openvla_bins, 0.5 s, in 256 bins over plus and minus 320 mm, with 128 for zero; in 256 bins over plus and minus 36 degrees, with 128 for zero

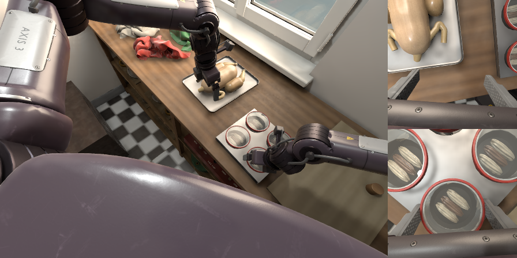R 251 116 636, 4 20 98, 99 9 -6, 99. L 60 -167 655, 16 40 90, 40 81 -43, 110. Base. Camera 661, 0 -47 -88

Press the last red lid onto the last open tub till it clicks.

128 124 121 128 128 128 209 128 128 128 128 128 128 255 128 128 128
